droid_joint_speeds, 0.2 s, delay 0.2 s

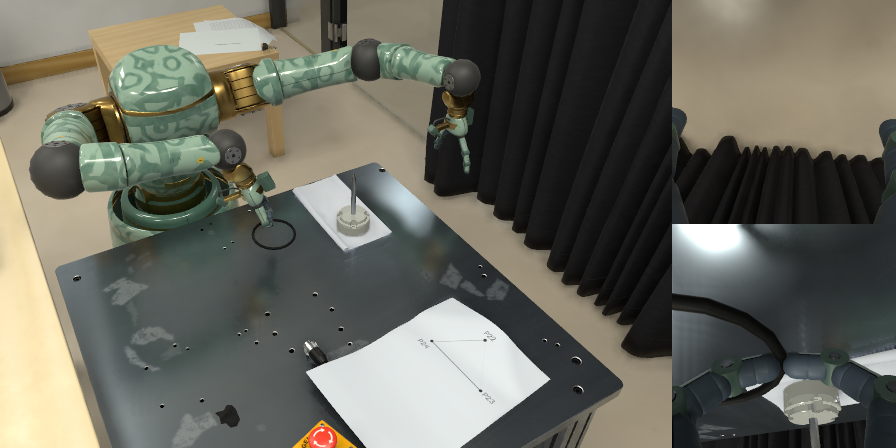R joints 131 18 -99 111 96 -61 -64, 416 84 47, 14 35 -93, -93 37 0, 1, tips 0 -7 84, 0 5 85. L joints -35 103 67 73 94 -101 -6, 436 475 70, 0 0 -100, -100 2 0, 83, tips 0 50 96, 0 -49 97. Torso joints 17. Camera 1238 -247 761, -67 38 -63, 50 87 0

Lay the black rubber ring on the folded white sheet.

[0.09, -0.59, 0.14, 0.02, -0.02, 0.02, 0.33, 1.00, 0.000, 0.000, 0.000, 0.000, 0.000, 0.000, 0.01, 0.00, 0.01, 0.00, 0.00, -0.01, 0.00, 0.00, 0.000, 0.000, 0.000, 0.000, 0.000, 0.000, -0.004]
